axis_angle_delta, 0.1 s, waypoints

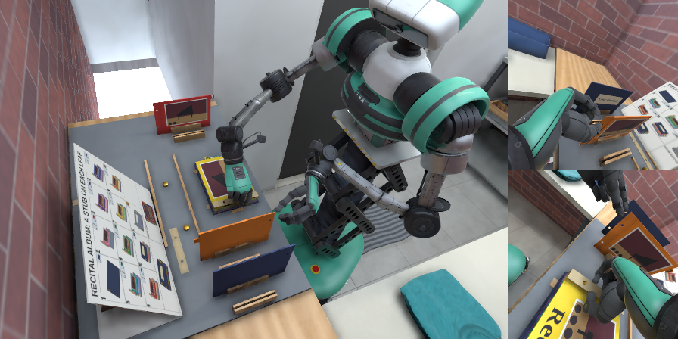R 479 32 42, 3 0 -100, -3 100 0, 9, tips 19 30 107, 19 63 108, 6 45 63, -10 43 56, -22 42 51. L 421 183 150, 91 0 -42, 0 -100 0, 13, tips 14 -33 124, 24 -60 125, 7 -60 125, -10 -40 66, -21 -39 59. Base. Camera 750 581 868, -33 -59 -74, -92 37 11

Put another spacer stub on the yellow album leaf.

right position: 0.0 -0.1 -0.3; gripper: 0.0; thumb: 0.0 0.7 -0.3; index: 0.1 -0.7 -0.3; ring: 0.0 0.0 0.0; little: 0.0 0.0 0.0
left position: 0.0 -0.1 0.0; rotation: 0.96 0.19 -0.21 0.4; gripper: 1.3; thumb: 0.0 0.0 0.0; middle: 0.0 0.0 0.0; ring: 0.0 0.0 0.0; little: 0.0 -0.1 -0.1
base: 0.0 0.0 0.0
